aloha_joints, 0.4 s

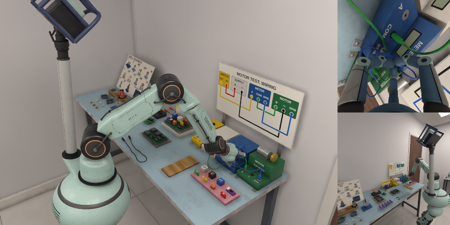R joints 25 45 101 123 29 -147, 632 -202 79, 75 7 -66, 66 9 75, 2, tips 0 -7 129, 10 4 132, -8 4 132. Torso joints 299. Base. Camera -311 -998 998, 48 73 -48, 83 -56 -2
[0.438, 0.792, 1.759, 2.144, 0.508, -2.571, 0.01, 0.000, -0.007, 0.129, 0.010, 0.004, 0.132, -0.008, 0.004, 0.132, 0.299, 0.000, 0.000, 0.000]

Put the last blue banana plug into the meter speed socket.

[0.440, 0.785, 1.766, 2.144, 0.509, -2.572, 0.00, 0.000, -0.005, 0.128, 0.002, 0.001, 0.127, 0.000, 0.000, 0.127, 0.299, 0.000, 0.000, 0.000]
